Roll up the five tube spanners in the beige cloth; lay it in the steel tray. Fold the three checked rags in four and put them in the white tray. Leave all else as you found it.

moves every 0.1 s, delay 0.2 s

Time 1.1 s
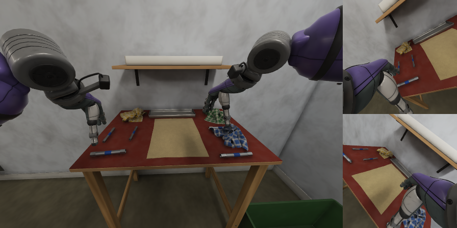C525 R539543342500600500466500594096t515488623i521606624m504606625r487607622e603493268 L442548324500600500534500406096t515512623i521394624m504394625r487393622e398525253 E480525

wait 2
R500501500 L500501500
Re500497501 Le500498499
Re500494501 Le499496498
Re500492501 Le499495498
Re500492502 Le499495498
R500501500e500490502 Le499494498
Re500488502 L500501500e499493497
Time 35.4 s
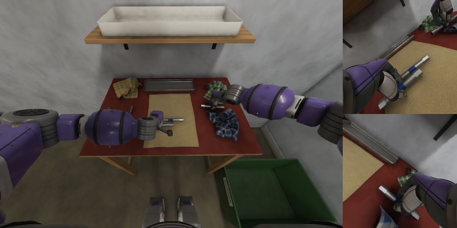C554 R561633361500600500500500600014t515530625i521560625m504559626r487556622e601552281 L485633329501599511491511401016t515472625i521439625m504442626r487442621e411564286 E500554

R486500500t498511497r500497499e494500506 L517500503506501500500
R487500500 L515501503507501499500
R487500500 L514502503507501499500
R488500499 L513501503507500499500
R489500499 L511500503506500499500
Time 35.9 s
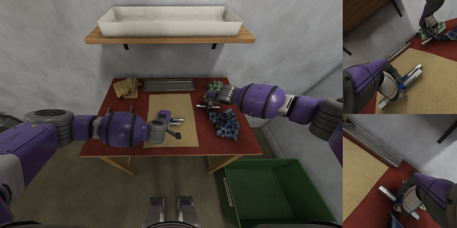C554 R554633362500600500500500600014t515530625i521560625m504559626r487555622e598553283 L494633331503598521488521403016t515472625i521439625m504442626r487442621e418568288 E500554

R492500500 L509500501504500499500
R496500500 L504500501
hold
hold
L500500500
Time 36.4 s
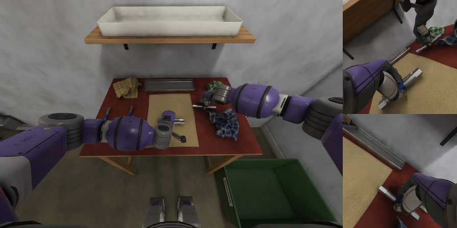C554 R549633361500600500500500600014t515530625i521560625m504559626r487555622e596554285 L499633332504596529488529405016t515472625i521439625m504442626r487442621e422572288 E500554

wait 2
L500500501500501500500
L500500502500503500500
L499500503500503500500e498494503
L499500503500503500500
hold
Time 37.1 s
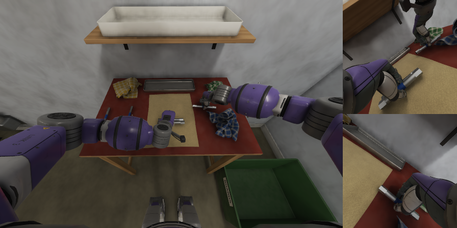C554 R549633361500600500500500600014t515530625i521560625m504559626r487555622e596554285 L499633333505596529486529405016t515472625i521439625m504442626r487442621e422571288 E500554

hold
L500501500
hold
hold
Rt498511497r501496498
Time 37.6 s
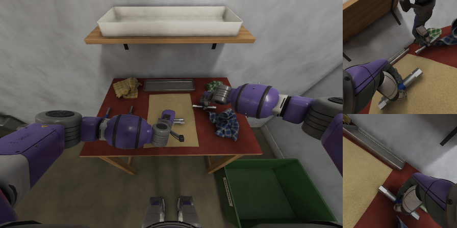C554 R549633361500600500500500600014t515530625i521560625m504559626r487555622e596554285 L499634334505596529484530406016t515472625i521439625m504442625r487442621e421570288 E500554

Lt500494498i500503499m500503499
Lt500499500i500501500m500501500
Lt500501500i500499500m500499500r500499500
Rr501498499 Lt500501500i500498500m500498500r500498500
Lt500501500i500497500m500497500r500497500
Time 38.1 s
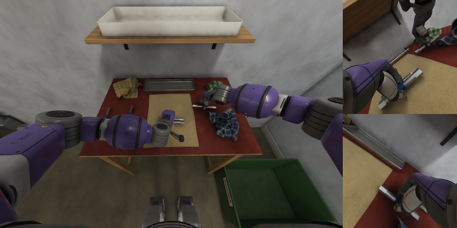C554 R549633361500600500500500600014t515530625i521560625m504559626r487555621e596554285 L499634334505596529484529406018t515473625i521439625m504441626r487442621e421570288 E500554

Lt500502500i500497500m500497500r500496500
Lt500503500i500496500m500492500r500492500
Lt500500499
Li500497500m500495499
hold
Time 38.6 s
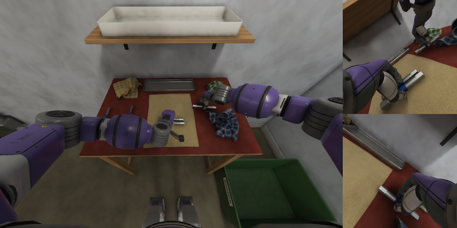C554 R549633361500600500500500600014t515530625i521560625m504559626r488555621e596554285 L499634334505596529484529406026t515476625i521435625m504435626r487436621e421570288 E500554

hold
hold
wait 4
L498491500499498500500
L496482501497495501500
L487479502495491500500
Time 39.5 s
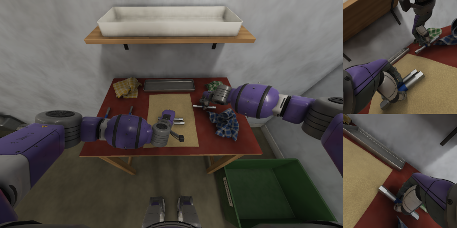C554 R549633361500600500500500600014t515530625i521560625m504559626r488555621e596554285 L499634334505596529484529406027t515474624i521433625m504432625r487433621e421570288 E500554

R499499500i500494498r500499499 L477483504494488500500
R495498499 L466489505494485499500e483489498
R490495498 L461494506494484499500
R483492497 L459497506494484499500
R478491497 L460498506494485499500
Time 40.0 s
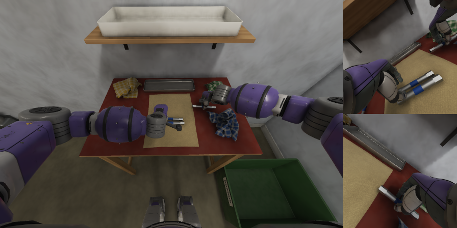C554 R548632361500600500500500600014t514530625i521560625m504559626r488556621e595554285 L488625335501598521504521402027t515474624i521433625m504432625r487432621e416566289 E500554

R477491494 L459498507495485499500e481491492
R479493491501500500500 L459498507495484498500e482490493
R482495485503499500500 L460498507494484498500e483490493
R484498480504498500500 L459498506494484499500e484491492
R487499478504498500500 L460497506495485499500e485491492
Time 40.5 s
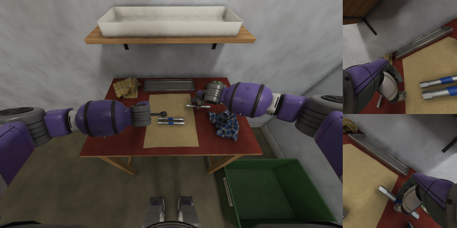C554 R538628358500600501500499600014t514530625i521560625m504559626r488556621e593554287 L467624338500599510532510406027t515474624i521433625m504432625r487432621e406561284 E500554

R487501476504498500500 L460498506495485499500e487491492
R487501476504498500500 L461499506495484499500
R486500477504498501500 L465499505497484500500
R486501477504498501500r500499500e502506495 L471500503498484500500
R486500476505498500500 L473500503499483500500
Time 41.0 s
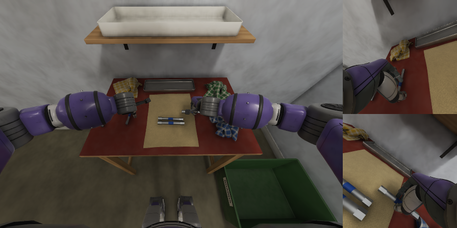C554 R530628347500600509496491599014t514530625i521560625m504559626r488556621e595558283 L446623341500600501557501418027t515474624i521433625m504432625r487432621e399557280 E500554

R487499477505498500500 L475501503500483500500
R486501476504498500500 L475501503500483501500
R485501479504498500500 L475501502500484501500
R482501481504498500500 L474501502500484500500
R480500487503499501500e488510503 L474501503501484500500e498497500
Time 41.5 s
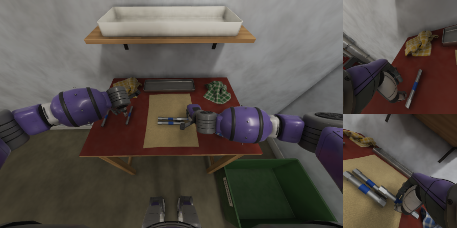C554 R523628335499598518493482598014t514530625i521560625m504559626r488556622e595562280 L432624342500600500579500439027t515474624i521433625m504432625r487432621e397557279 E500554

R477501492503500500500e484510507 L475500503500483500500
R475501495503500500500e480512508 L475500503500483500500
R474502495503500500500t500510497r500498499e478513506 L475501502500483500500
R474501496504500500500e478512506 L474501502500484501500
R474501496504500501500e477511505 L474500503500484501500
